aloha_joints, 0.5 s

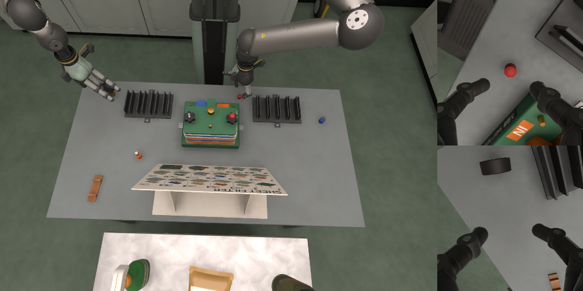R joints 103 85 -123 120 -72 -9 52, 358 -441 154, 1 0 -100, 33 95 0, 51, tips 0 -35 145, 23 102 129, 0 33 147, -23 102 130. L joints 82 24 -128 128 -60 -30 39, 277 121 58, 0 0 -100, 87 49 0, 45, tips 0 32 145, 23 -102 129, 0 -31 147, -23 -103 129. Torso joints 864. Base. Camera 869 26 906, -37 1 -93, -3 100 3
[1.437, 0.411, -2.227, 2.239, -1.046, -0.523, 0.672, 0.36, 0.000, 0.032, 0.145, 0.023, -0.102, 0.129, 0.000, -0.031, 0.147, -0.023, -0.103, 0.129, 1.806, 1.492, -2.149, 2.097, -1.255, -0.159, 0.906, 0.40, 0.000, -0.035, 0.145, 0.023, 0.102, 0.129, 0.000, 0.033, 0.147, -0.023, 0.102, 0.130, 0.864, 0.000, 0.000, 0.000]

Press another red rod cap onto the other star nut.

[1.331, 0.431, -2.225, 2.139, -1.003, -0.577, 0.557, 0.09, 0.000, 0.014, 0.141, 0.023, -0.099, 0.132, 0.000, -0.006, 0.140, -0.023, -0.100, 0.131, 1.808, 1.492, -2.147, 2.098, -1.258, -0.157, 0.907, 0.40, 0.000, -0.035, 0.145, 0.023, 0.102, 0.130, 0.000, 0.033, 0.147, -0.023, 0.104, 0.129, 0.863, 0.000, 0.000, -0.001]
